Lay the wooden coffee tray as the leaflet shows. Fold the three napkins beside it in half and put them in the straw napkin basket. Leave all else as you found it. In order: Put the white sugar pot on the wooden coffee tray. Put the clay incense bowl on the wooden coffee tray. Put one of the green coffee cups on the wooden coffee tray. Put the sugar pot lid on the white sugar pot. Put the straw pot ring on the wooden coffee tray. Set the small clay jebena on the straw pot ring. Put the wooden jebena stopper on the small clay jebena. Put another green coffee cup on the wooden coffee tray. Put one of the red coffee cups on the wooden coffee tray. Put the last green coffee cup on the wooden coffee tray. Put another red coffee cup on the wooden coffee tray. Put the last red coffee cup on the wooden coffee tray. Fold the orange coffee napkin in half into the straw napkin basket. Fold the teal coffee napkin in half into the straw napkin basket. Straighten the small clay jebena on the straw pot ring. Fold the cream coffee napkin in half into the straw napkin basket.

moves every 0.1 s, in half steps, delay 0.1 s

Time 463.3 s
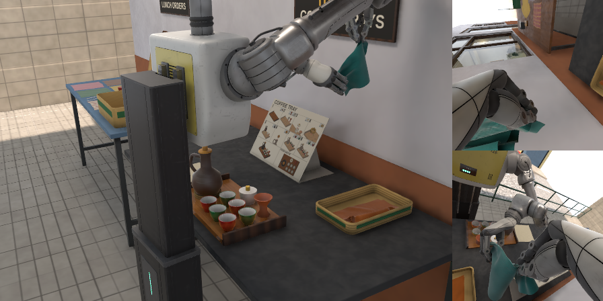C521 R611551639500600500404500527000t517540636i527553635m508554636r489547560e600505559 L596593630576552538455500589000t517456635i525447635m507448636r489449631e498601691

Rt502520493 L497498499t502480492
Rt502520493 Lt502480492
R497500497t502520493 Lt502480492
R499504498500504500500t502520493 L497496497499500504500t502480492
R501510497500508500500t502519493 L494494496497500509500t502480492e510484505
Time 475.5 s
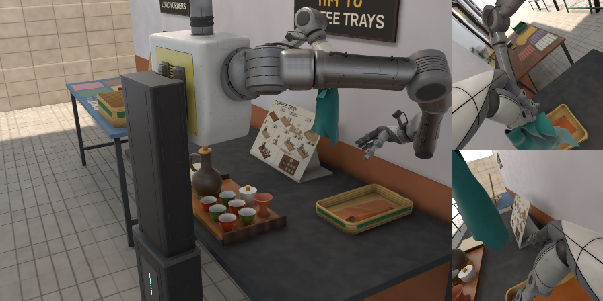C521 R613641613424564510513500599104t509490633i525610636m507612635r489613632e620559519 L582586624507600504454499589000t518455635i525446636m507447636r489449631e517585687

R492496496501496491500t501509501i500496500m499493500r500492500 Lt502481493
R491492492502496487500t502511501i500493500m500490500r500489500 Lt502481492
R488490489502494480500t502510500i500495499m500490500r500489500 Lt502481492
R482488485500490475500t502509500m500489500r500489500 Lt502481492
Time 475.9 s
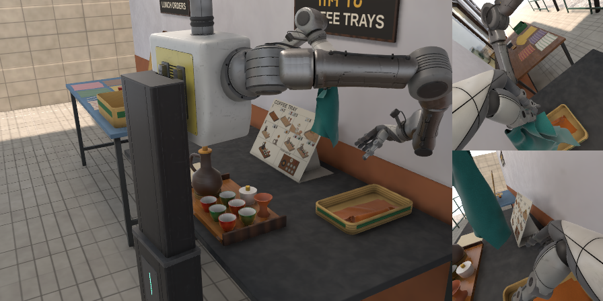C521 R613641611428569509511499599087t510500634i524602637m506604635r489603632e620557518 L582586624507600504454499589000t518455635i525446636m507447636r489449631e517585687

R482486483501490472500t502509500i500496499m500489500r500490500 Lt502481493
R482486483502488470500t502510500i500493499m500489500r500489500 Lt502481493
R482488483502488470500t502510500i500490500m500489500r500489500 Lt502481493
R482486483502488470500t502509500i500490500m500489500r500489500 Lt502481493
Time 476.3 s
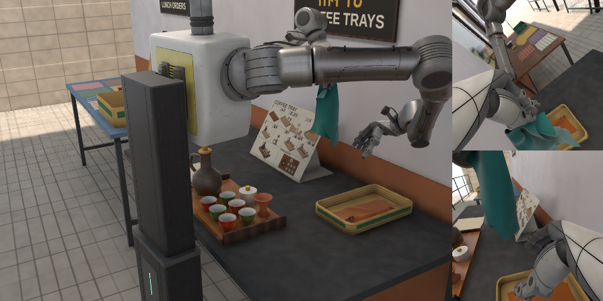C521 R610639608444583504502496600065t512512634i524595635m506590635r489590632e620550513 L582586624507600504454499589000t518455635i525446636m507447636r489449631e517585687

R481486481502488470500t502509500i500490500m500489500r500489500 Lt502481493
R481488481502488470500t501509500i500490500m500495500r500495500 Lt502481493
R479488482501488470500t500502500i500489500m500495500r500496500 Lt502481493
R481488481501490470500t500503500i500495500m500498500 Lt502481492
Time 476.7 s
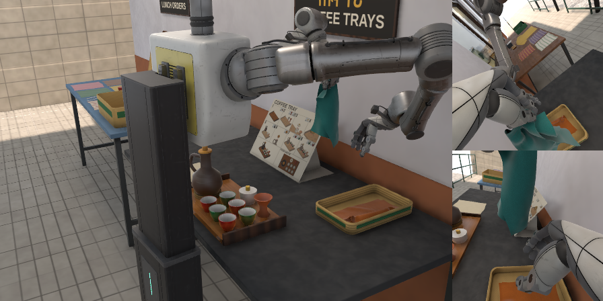C521 R608638603464593502493495600042t514523634i524582636m506579635r489579632e619543508 L582586624507600504454499589000t518455635i525446636m507447636r489449631e517585687

R480488484502490470500t500499500i500499500m500499500 Lt502481492
R479488482502488470500t500506499i500498499m500499499 Lt502481492
R479488482501488470500t500501500i500498500m500499500 Lt502481493
R479490482501488470500t500503500i500497500 Lt502481493
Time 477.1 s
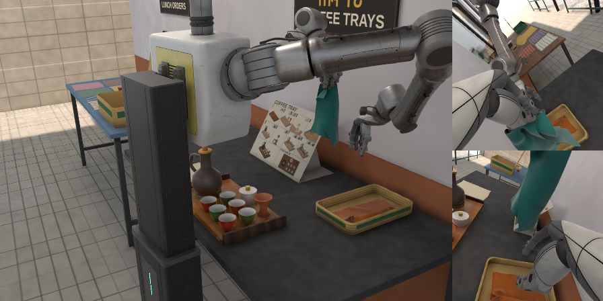C521 R605636600485599502484496599036t514525634i524578635m506577635r489577632e617535506 L582586624507600504454499589000t518455635i525446636m507447636r489449631e517585687

R480492484502488470500t500507499i500495500m500498500 Lt502481493
R477494487504488469500t500499500i501500500m500501500 Lt502481493
R472496492505488471500t500498500m500501500 Lt502481493
R469498496508488472500 Lt502481493
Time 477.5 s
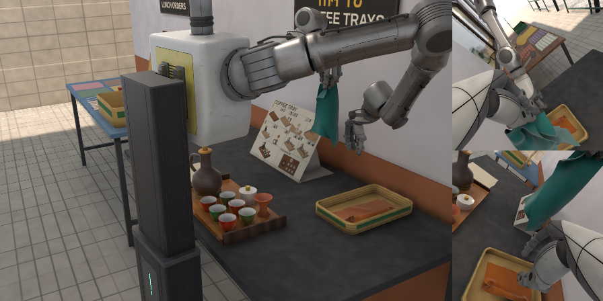C521 R602635596507600504475498597032t515528634i525575635m506576635r489577632e616528506 L582586624507600504454499589000t518455635i525446636m507447636r489449631e517585687

R466500501509486472500i500501500 Lt502481492
R464502506512486473500 Lt502481492
R462506506512486473500e507516521 Lt502481492
R462506506512486473500e508526518 Lt502481493
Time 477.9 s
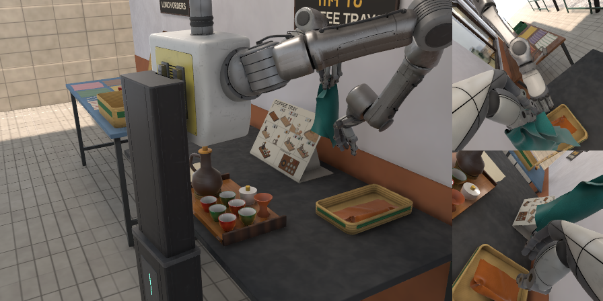C521 R596635597527596513465497594035t514525634i525577635m506577635r489577632e616526510 L582586624507600504454499589000t518455635i525446636m507447636r489449631e517585687

R464506506512488473500e510534516 Lt502481493
R464506506512488473500e511542513 Lt502481493
R464506506512486473500e510548511 Lt502481493
R462506506512486473500e510554511 Lt502481493
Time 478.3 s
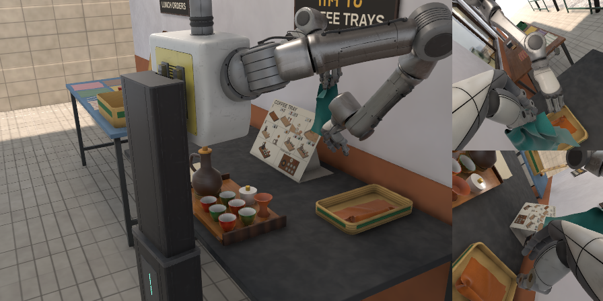C521 R590636599543587524456497590035t514525634i525577635m506577635r489577632e618532513 L582586624507600504454499589000t518455635i525446636m507447636r489449631e517585687

R464506506512488473500e509562508 Lt502481493
R465508508514488474500e509564508 Lt502481492
R468506511514486474500e505564509 Lt502481492
R471506520514486474500e504568511 Lt502481492
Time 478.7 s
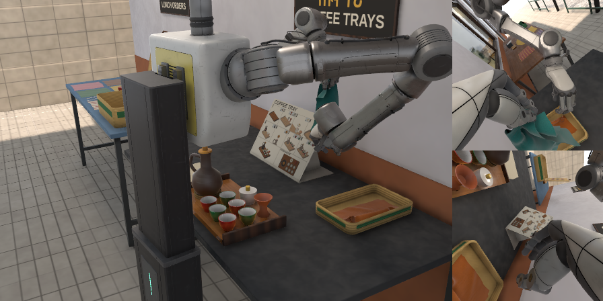C521 R583637601556574537447498585035t514525634i525577635m506577635r489577632e619544515 L582586624507600504454499589000t518455635i525446636m507447636r489449631e517585687

R475504532514486474500e501568515 Lt502481493
R481504538513486477500e499562511 Lt502481493
R491504541513486481500e496548514 Lt502481493
R494502538510490486500e498532518 Lt502481493
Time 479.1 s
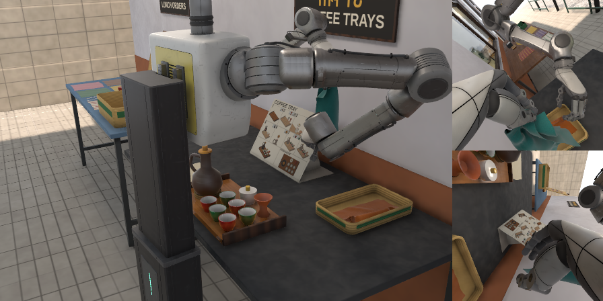C521 R580638608563560549439500579035t514525634i525577635m506577635r489577632e620558518 L582586624507600504454499589000t518455635i525446636m507447636r489449631e516585687

R497500528507492489500e498514520 Lt502481493
R495500516504494494500 Lt502481493
R496500508 Lt502481493
R496498501502500499500 Lt502481492
